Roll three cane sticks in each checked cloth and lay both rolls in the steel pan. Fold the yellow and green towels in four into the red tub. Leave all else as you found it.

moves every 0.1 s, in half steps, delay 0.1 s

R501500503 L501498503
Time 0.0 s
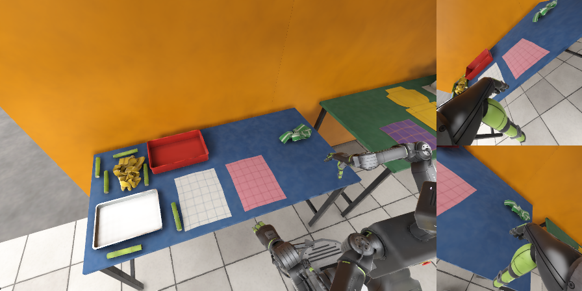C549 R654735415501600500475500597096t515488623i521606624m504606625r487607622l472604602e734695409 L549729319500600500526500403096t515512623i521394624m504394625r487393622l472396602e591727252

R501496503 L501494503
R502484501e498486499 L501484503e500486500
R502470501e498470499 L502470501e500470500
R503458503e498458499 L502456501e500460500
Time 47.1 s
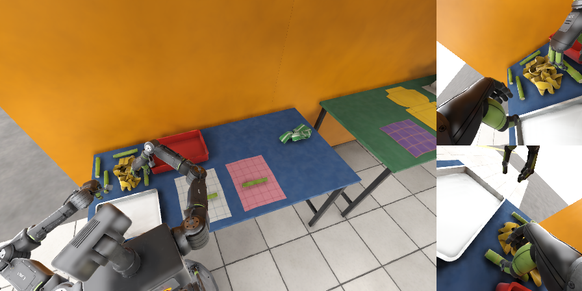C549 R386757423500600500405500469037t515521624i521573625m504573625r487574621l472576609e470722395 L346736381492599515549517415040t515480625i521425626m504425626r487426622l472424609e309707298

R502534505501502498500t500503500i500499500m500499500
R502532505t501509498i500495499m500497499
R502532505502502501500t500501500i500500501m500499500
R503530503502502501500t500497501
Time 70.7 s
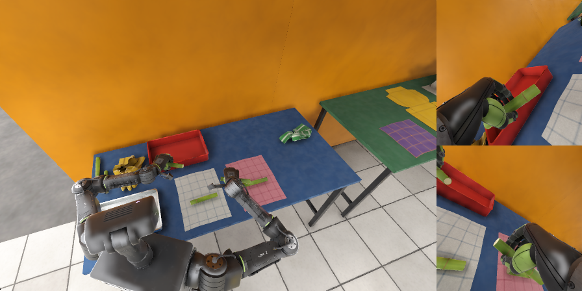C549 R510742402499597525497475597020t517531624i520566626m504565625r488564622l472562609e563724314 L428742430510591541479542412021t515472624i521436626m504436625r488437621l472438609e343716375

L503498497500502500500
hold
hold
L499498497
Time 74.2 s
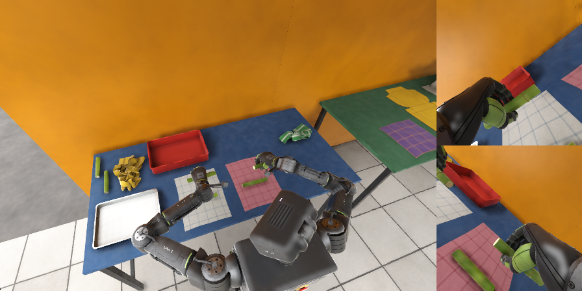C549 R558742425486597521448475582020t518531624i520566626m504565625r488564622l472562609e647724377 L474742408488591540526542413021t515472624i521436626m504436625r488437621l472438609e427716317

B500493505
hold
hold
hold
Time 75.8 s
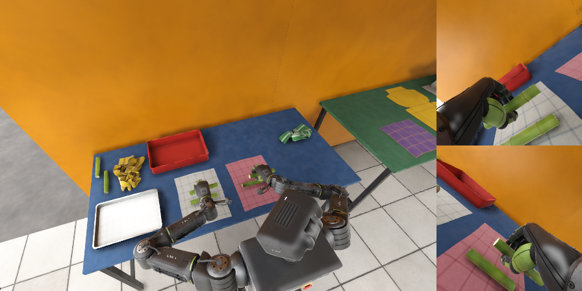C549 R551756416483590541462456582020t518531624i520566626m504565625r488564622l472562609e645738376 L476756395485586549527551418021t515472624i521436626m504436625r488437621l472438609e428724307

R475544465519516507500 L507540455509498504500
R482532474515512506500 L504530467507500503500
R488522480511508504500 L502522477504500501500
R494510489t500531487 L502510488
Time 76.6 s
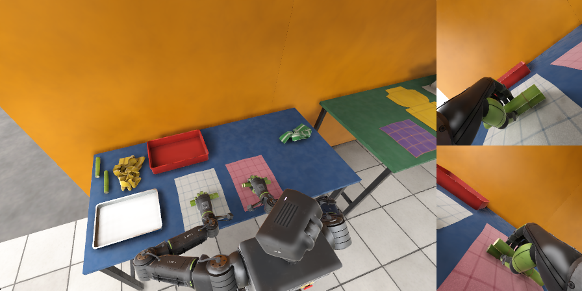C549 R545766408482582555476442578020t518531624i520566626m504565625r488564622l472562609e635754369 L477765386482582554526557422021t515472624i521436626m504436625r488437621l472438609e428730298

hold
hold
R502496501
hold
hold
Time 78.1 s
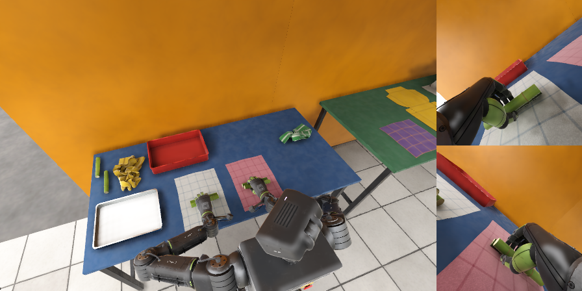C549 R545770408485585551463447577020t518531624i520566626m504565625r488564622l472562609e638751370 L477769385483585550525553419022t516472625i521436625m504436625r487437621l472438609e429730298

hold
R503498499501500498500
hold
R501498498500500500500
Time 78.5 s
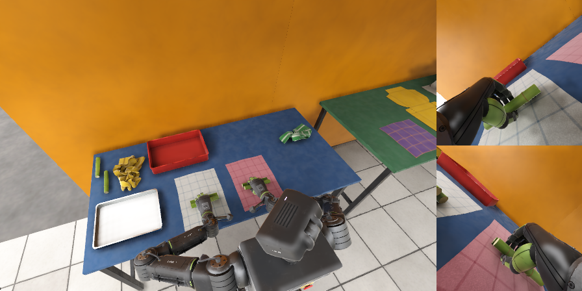C549 R545771408485585551462448576020t518531624i520566626m504565625r488564622l472562609e638751369 L477770385483585550525553419022t516472625i521436625m504436625r487437621l472438609e429730298

R501498498t499531487r500498500 Lt499478493m501504499
hold
L503496499
Rr500496499
hold
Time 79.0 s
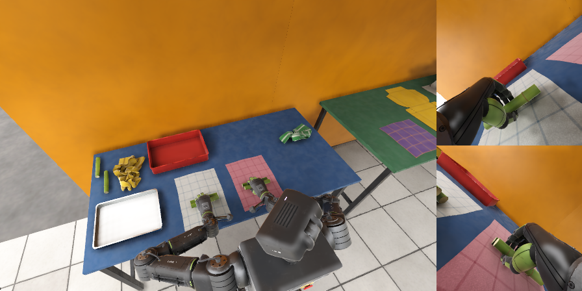C549 R545771408485585551462448576020t517531624i520566626m504565625r488564622l472562609e638751370 L477769385483585550525553419022t515472625i521436625m505436625r487437621l472438609e429730298

hold
R501498498
R501502498 L500500500500502500500
R501504498 L500502500
R501504498 L501504498
R500502500 L503504497
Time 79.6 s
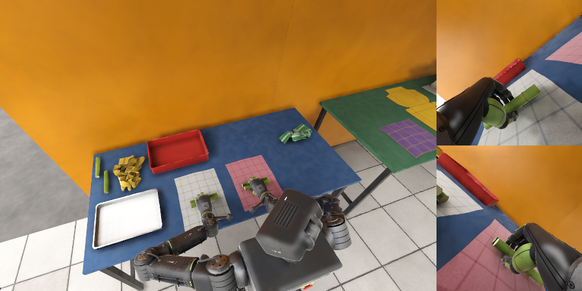C549 R545772408485585551462448576020t517531624i520566626m504565625r487563622l472562609e638752369 L477770385483585550524553419022t515472625i521436625m505436625r487437621l472438609e429730298

R500502500 L503502499
R503504499 L501502498
R503504499 L501504498
R501502498
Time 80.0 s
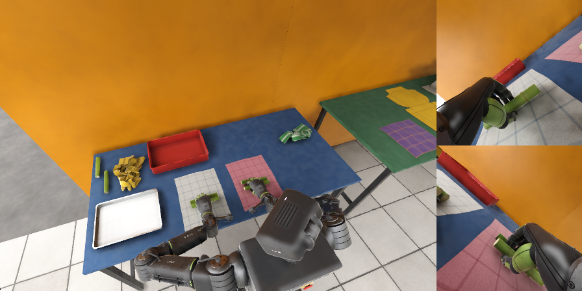C549 R545773408485585551462448576020t517531624i520566626m504565625r487563622l472562609e638752369 L477771385483585550524553419022t515472625i521436625m505436625r487437621l472438609e429731298

hold
R501498498
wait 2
L502498501
R502498501
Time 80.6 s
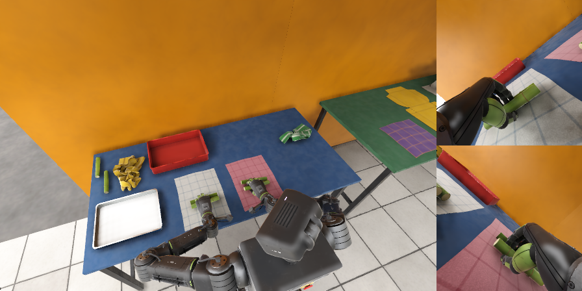C549 R545773408485585551462448576020t517531624i520566626m504565625r487563622l472562609e638752369 L477772385483585550524553419022t515472625i521436625m505436625r487437621l472438609e429731298

L500498500
R500498500 L499500502
Rt502533486i500479493r501494498l500499500
hold
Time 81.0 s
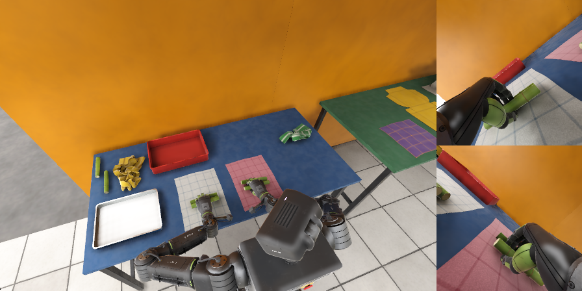C549 R545773408485585551462448576020t517531624i520566626m504565625r487563622l472562609e638752369 L477772386483585550524553419022t515472625i521436625m505436625r487437621l472438609e429731298

hold
Rt501532487i500480493m501491497r500496498 Lt499486496i499508498m500502499r500503499
Rt499521492i500486496m500495498r500499499l500503500 Lt500497500i500502500m500501500r500501500
Rt497504499i501496499m500501500r500504500l500508500 Lt500502500i500498500m500498500r500498500l500498500
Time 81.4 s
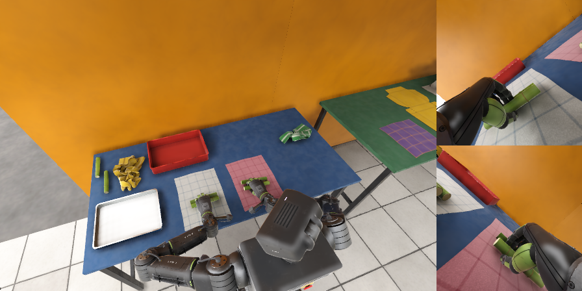C549 R545773408485585551462448576020t518531624i520566626m504565625r488562622l472561609e638752369 L477772386483585550524553419022t515473625i521436625m505436625r487437621l472438609e429731298

Rt497495500i501502499m500504500r500505500l500509500 Lt500503500i500496500m500496500r500496500l500496500
Rt497494500i501502499m500504500r500506500l500508500 Lt500503499i500496500m500495500r500495500l500495500
R503500499t496494500m500503500 Lm500497500r500497500
Rt497494501i500501500m500501500 Lt500501500r500498500l500493500
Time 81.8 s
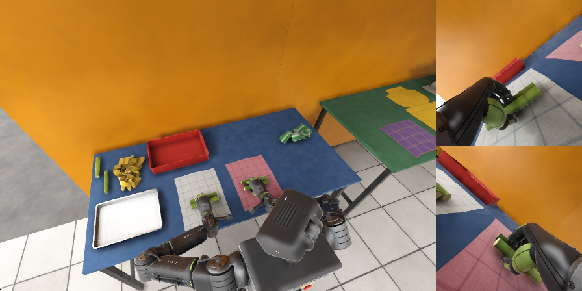C549 R545773408485585551462448576025t517528624i521569625m504568625r488567622l472569609e638752369 L477772386483585550524553419029t515476625i521433626m505433625r487434621l472435609e429731298

Rt497494501 Ll500495500
Rt497494501i499500500 Lt500499500r500499500
Rt497494501i500499500 Lt500498500
Rt497493501 Lr501499501
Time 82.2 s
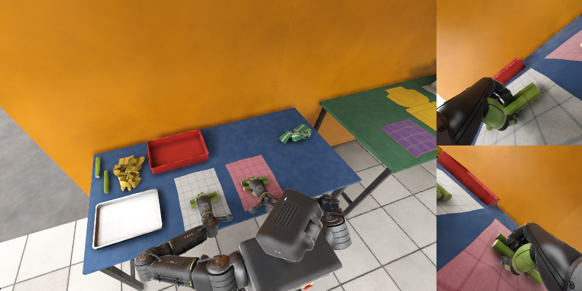C549 R545773408485585551462447576028t515527624i521570625m504569625r488570622l472571609e638752369 L477772386483585550524553419031t515477625i521432626m505431625r487432621l472429609e429731298

Lm499500500
Rt498493501
Rt498493501
Rt498492501
hold
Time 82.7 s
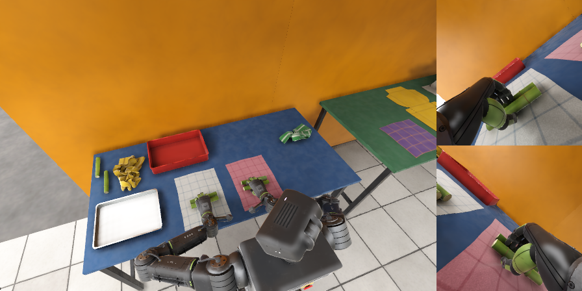C549 R545773408485585551462447576028t515526624i521569625m504569625r488570622l472571609e638752369 L477772386483585550524553419029t515476625i521432626m504431625r488431622l472429609e429731298

Rt498492501
R503502499
R504498495t498491501 L501492496
R503490493 L502488494
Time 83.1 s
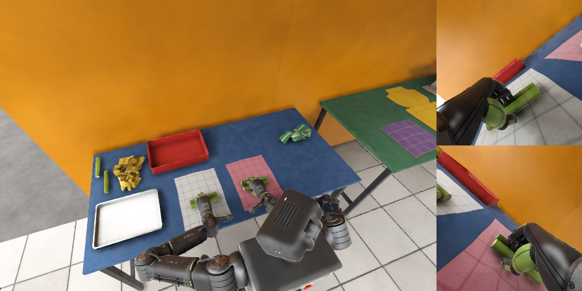C549 R545773408485585551462447576028t515526624i521569625m504569625r488570622l472571609e638752369 L477772386483585550524553419029t515476625i521432626m504431625r488431622l472429609e429731298

R504482489 L504482491
R504474489t500496500 L504478489
R503472493496502499500t502504499e497490514 L504474491
R503474497492502499500t502507499 L502476494498500499500
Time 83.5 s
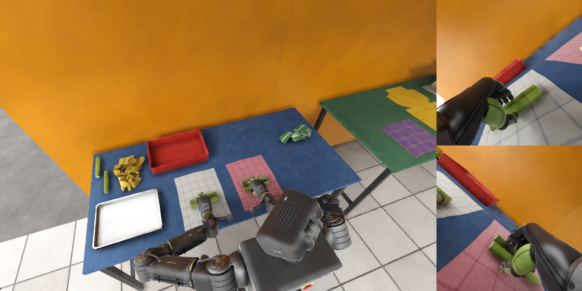C549 R545769407485585551462448576036t513518625i521569625m504569625r488570622l472571609e638752369 L477769384483585550524553419029t515476625i521432626m504431625r488431622l472429609e428730298

R504476501484504498500 L501478498490500498500
R505480504478506496500 L500478500484500496500e492474514
R508482507476506495500 L499478502483500495500
R511484511476506495500 L499482504481498493500
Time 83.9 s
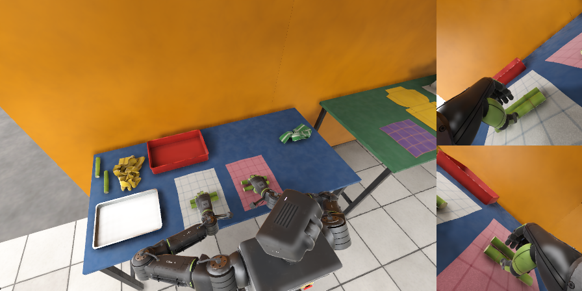C549 R546765407488590541464457583030t515524624i521569625m504569625r488570622l472571609e635749373 L478764384485588545525547416029t515476625i521432626m504431625r488431622l472429609e427726299

R514484514476506495500 L498482506481498493500
R515486517476506495500 L497484507481498495500
R515488521478506496500 L496486509481498495500
R517490524478506496500 L496488511481500495500
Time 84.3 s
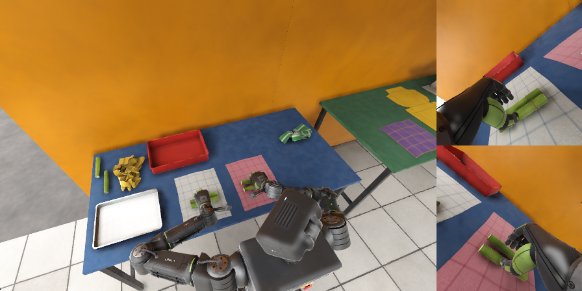C549 R549762410494597523467477591030t515524624i521569625m504569625r488570622l472571609e633745378 L477761385490595530529531410029t515476625i521432626m504431625r488431622l472429609e427721304

R515494521483504495500e501480513 L495490513483500493500
R512494518486502497500e503482510 L498492512487498495500
R509496514490502498500e500490506 L499494508491498496500
R505498508494502500500e499494504 L498496506494500498500
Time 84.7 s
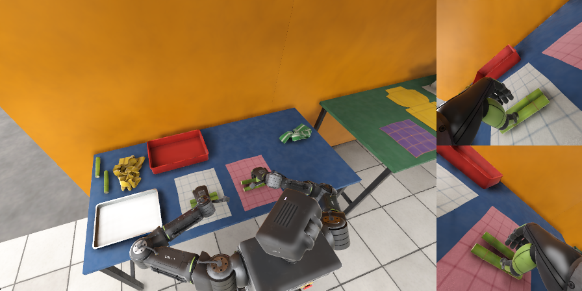C549 R552761414497599510469490595030t515524624i521569625m504569625r488570622l472571609e633741380 L476759387494598518531519407029t515476625i521432626m504431625r488431622l472429609e427719307

R504498501 L499498502
hold
hold
hold
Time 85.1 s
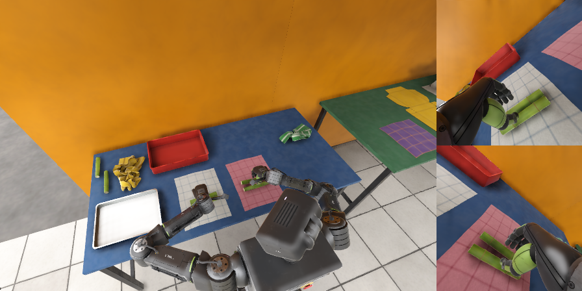C549 R553761415497600508470491595030t515524624i521569625m504569625r488570622l472571609e634741380 L476759388495598517531517406029t515476625i521432626m504431625r488431622l472429609e427718307

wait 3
L501500498
hold
hold
Rt500498500i500502500m500502500r500502500l500502500
R500500500t500486500i500514500m500514500r500512500l500514500
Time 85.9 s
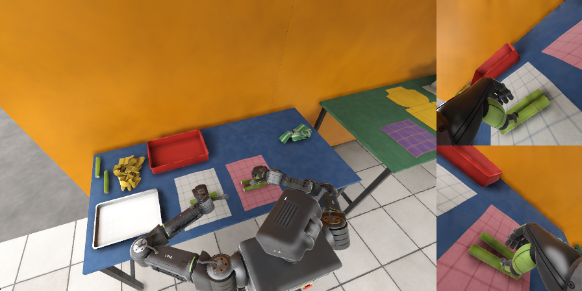C549 R553761415497600508470491595030t515524624i521569625m504570625r488570622l472572609e634741380 L476760388495598517531517406029t515476625i521432626m504431625r488431622l472429609e427718307

R500500500498500499500t500475500i500526500m500525500r500519501l500520499
R500502500t500474500i500525500m500524500r500524500l500521497
R502502501498500499500i500517500m500517500r500518500l501512497
R502504501498500499500r500511499l500508497
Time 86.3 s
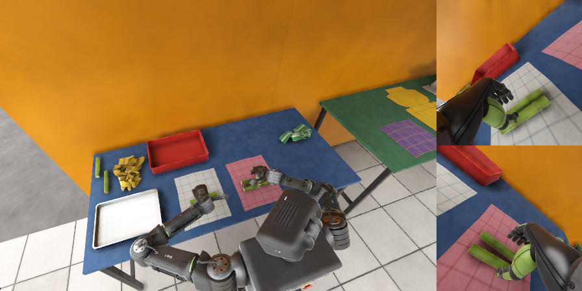C549 R553762415498600507470493595083t515498624i521596626m504595626r487594622l472595607e633741380 L476760388495598517531517406029t515476625i521432626m504431625r488431622l472429609e427718307

R500504500498500499500
R500504500496500499500
R500504500r500501500
R500502500498500499500
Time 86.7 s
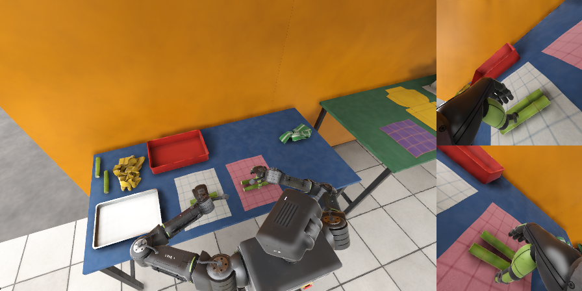C549 R553763415499600505470495595088t515495624i521598626m504598626r487599622l472598606e633741380 L476760388495598517531517406029t515476625i521432626m504431625r488431622l472429609e427718307

R500502500498500499500
R502502501496500499500
R502504501
R502504501498500499500
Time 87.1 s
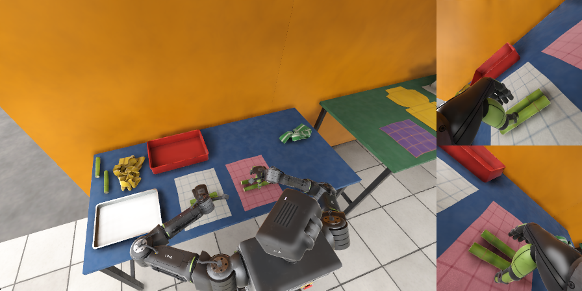C549 R553764416500600503470497595088t515495624i521598626m504598626r487599622l472598606e632741381 L476760388495598517531517406029t515476625i521432626m504431625r488431622l472429609e427718307

R500504500497500501500
R500502500497500501500
R500502500498500499500
hold
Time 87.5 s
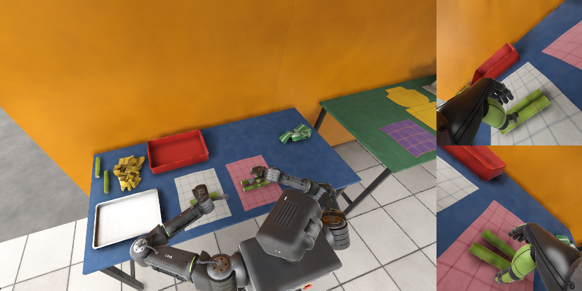C549 R553765416500600501470499595088t515495624i521598626m504598626r487599622l472598606e632741380 L476760388495598517531517406029t515476625i521432626m504431625r488431622l472429609e427718307

R503500499498500499500
hold
hold
hold
R501502498
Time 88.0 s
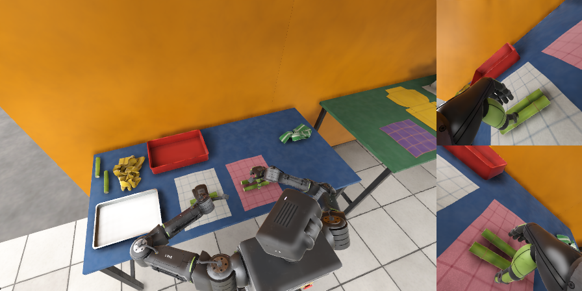C549 R553766416500600500470500595088t515495624i521598626m504598626r487599622l472598606e632741381 L476760388495598517531517406029t515476625i521432626m504431625r488431622l472429609e427718307

R501508498
R501512498
R501516498
R501518498
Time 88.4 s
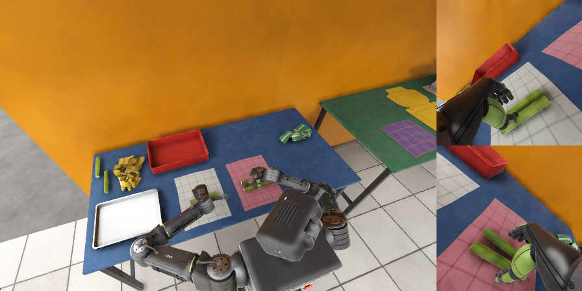C549 R552768416500600500470500595088t515495624i521598626m504598626r487599622l472598606e632742380 L476760388495598517531517406029t515476625i521432626m504431625r488431622l472429609e427718307

R503518499
R503516499
R501514498
R501508498
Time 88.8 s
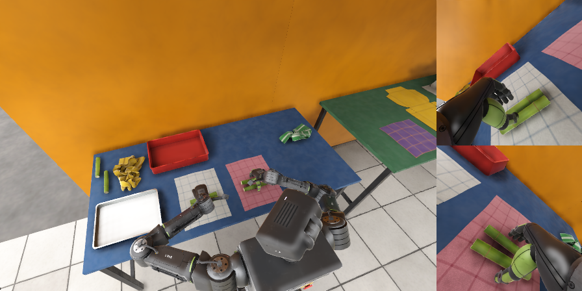C549 R553772416500600500470500595088t515495624i521598626m504598626r487599622l472598606e633744379 L476760388495598517531517406029t515476625i521432626m504431625r488431622l472429609e427718307

R500504500
R500502500
R501500498
hold
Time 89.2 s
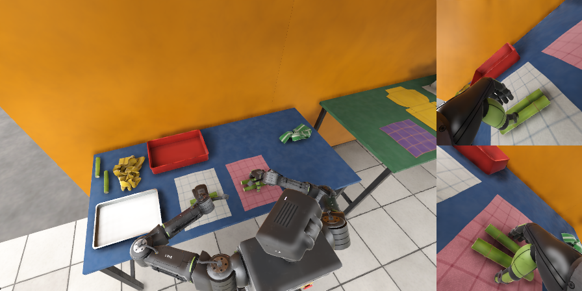C549 R552774416500600500470500595088t515495624i521598626m504598626r487599622l472598606e633744378 L476760388495598517531517406029t515476625i521432626m504431625r488431622l472429609e427718307

hold
Rt500507500i500495500m500495500r500494500l500495502
Rt500513500i500489500m500489500r500488500l501490504
Rt500512500i500489500m500489500l500489503
Rt500512500i500490500m500488500r500488500l500488501
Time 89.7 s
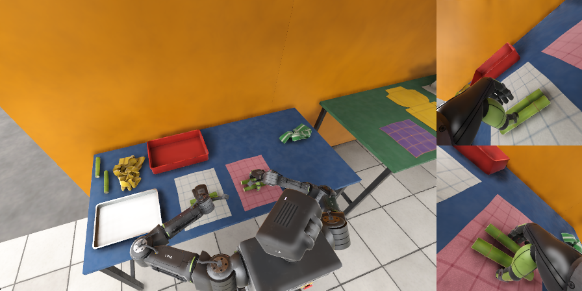C549 R553774416500600500470500595072t515504624i521591626m504591626r487591622l473590609e633744378 L476760388495598517531517406029t515476625i521432626m504431625r488431622l472429609e427718307

Rt500510500i500504500m500489500r500489500l500494500
Rt500503500i500501500m500500499r500497500l500501500
Rt500502500i499500500
Rt500503500i500493500m500502500r500501500l500500499
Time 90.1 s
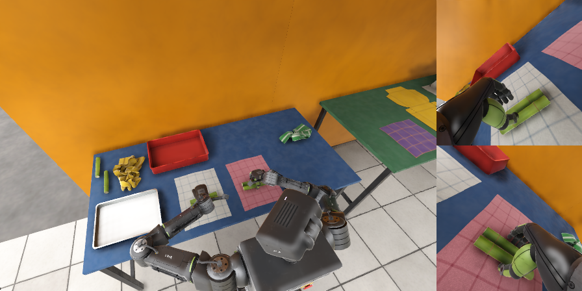C549 R553774416500600500470500595059t515512624i521588626m504585625r487582622l472585610e633744378 L476760388495598517531517406029t515476625i521432626m504431625r488431622l472429609e427718307

Rm500499500r500498500l500497500
Rt500504500m500497500r500497500
Rt500504500i500497500m500497500r500496500l500497500
Rt500504500m500497500
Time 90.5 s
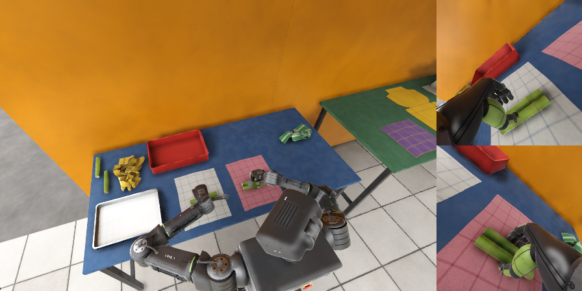C549 R553774416500600500470500595053t515515625i521583626m504583625r487581622l472582609e633744378 L476760388495598517531517406029t515476625i521432626m504431625r488431622l472429609e427718307

Rt500505499i500497499r500499500l500497500
Rm500498500r500499500l500498500
Rt500506500m500498500l500498500
Rt500505500i500497500m500497500
Rl500499500
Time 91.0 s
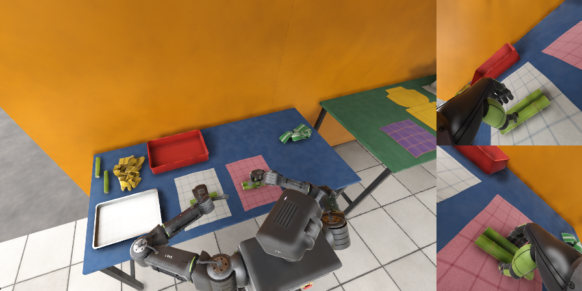C549 R553774416500600500470500595051t515515624i521582625m504581625r487580622l472579609e633744378 L476760388495598517531517406029t515476625i521432626m504431625r488431622l472429609e427718307

hold
Rt500506499
hold
hold
hold
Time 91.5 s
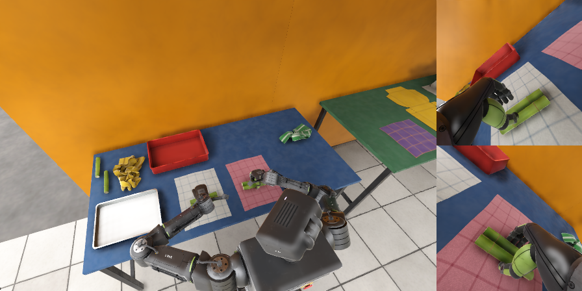C549 R553774416500600500470500595051t515515624i521582625m504581625r487580622l472578609e633744378 L476760388495598517531517406029t515476625i521432626m504431625r488431622l472429609e427718307

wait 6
Rt499505500
hold
hold
hold
Rt500506499
hold
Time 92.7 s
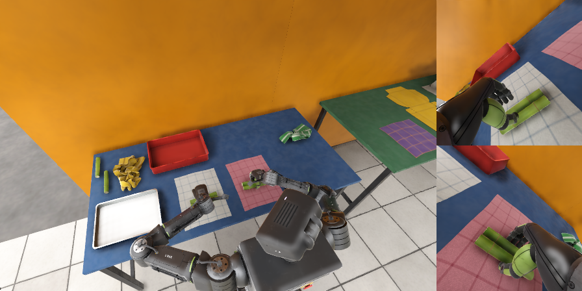C549 R553774416500600500470500595051t515515625i521582625m504581625r487580622l472578609e633744378 L476760388495598517531517406029t515476625i521432626m504431625r488431622l472429609e427718307

hold
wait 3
Rt500503500i500499500m500499500
Rt500500501i500499500m500499500r500499500
Rt500498500i500502500m500502500r500502500l500502500
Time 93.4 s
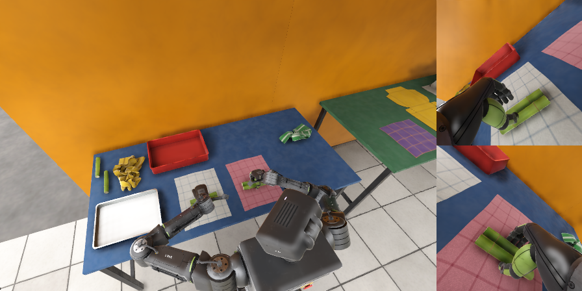C549 R553774416500600500470500595051t515515624i521582625m504581626r487580622l472578609e633744378 L476760388495598517531517406029t515476625i521432626m504431625r488431622l472429609e427718307

Rt500496500i500505500m500505500r500505500l500505500
hold
Rt500496500i500502500m500502500l500505500
Ri500499500
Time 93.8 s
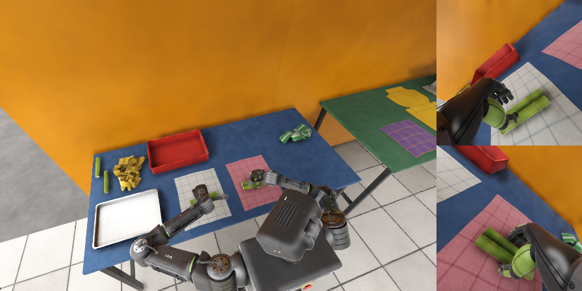C549 R553774416500600500470500595060t515511625i521586625m504585626r487585622l472583609e633744378 L476760388495598517531517406029t515476625i521432626m504431625r488431622l472429609e427718307

Rl500503500
Rl500503500
Rl500502500
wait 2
R501478498 L494488498
R501456498502498501500 L487478495498502499500
R501434498502492501500 L479468494
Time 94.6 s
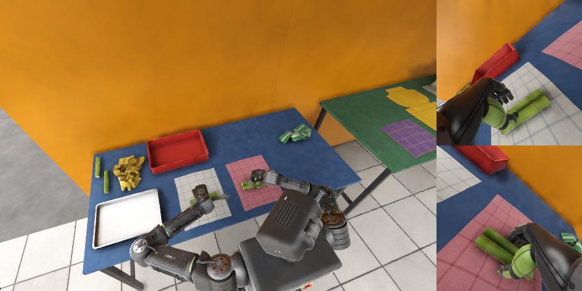C549 R553772416500600500470500595060t515509625i521585625m504585626r487585622l472587609e633744378 L475759388495598516531517406029t515476625i521432626m504431625r488431622l472429609e427718307

R501426498500486500500 L475460492500504500500
R498428506500476500500 L473456492502506501500
R496438511500468500500 L472456494
R491442518500464500500 L472456494500504500500
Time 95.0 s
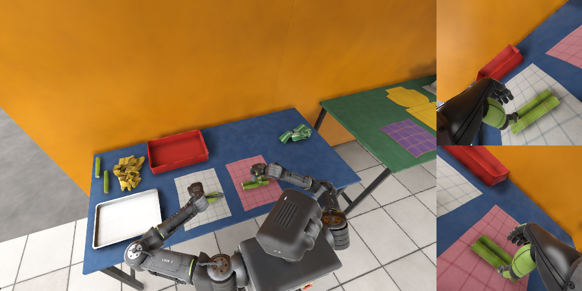C549 R552758417500600501460499591060t515509625i521585625m504585626r487585622l472587609e632738382 L470751386495599516528517405029t515476625i521432626m504431625r488431622l472429609e424713301

R488444525500464500500 L472458494499504502500
R486446531500464500500 L471458493499504502500
R484448535502464501500 L472458494500504500500
R483454532502468501500 L475462492500504500500
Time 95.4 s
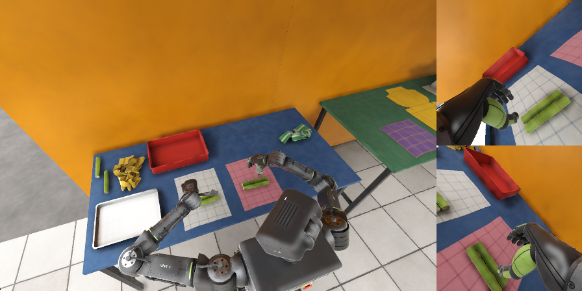C549 R550746422501600500437500577060t515509625i521585625m504585626r487585622l472587609e631731386 L464742385495599516525517405029t515476625i521432626m504431625r488431622l472429609e423709296

R487462529500474500500 L479466494500504500500
R489472524499480502500 L487474495
R492480516501486503500e490482509 L491482496
R499490508502492501500
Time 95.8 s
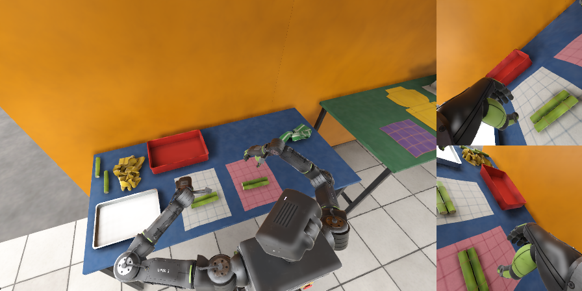C549 R546738429500600500422500563060t515509625i521585625m504585626r487585622l472587609e627726390 L459735384496599516522517404029t515476625i521432626m504431625r488431622l472429609e422706291

L501494498
R503498499
hold
hold
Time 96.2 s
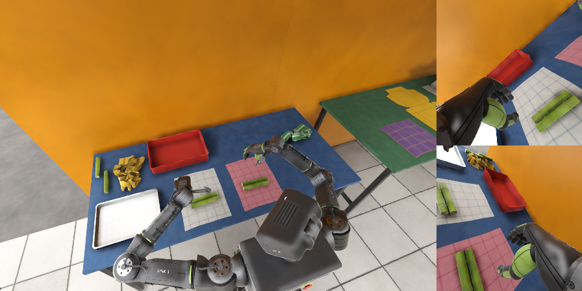C549 R546737430500600501420499560060t515509625i521585625m504585626r487585622l472587609e627724391 L458734384496599516522517404029t515476625i521432626m504431625r488431622l472429609e422705291

B502504502
B505511505
B509519509
B512527512
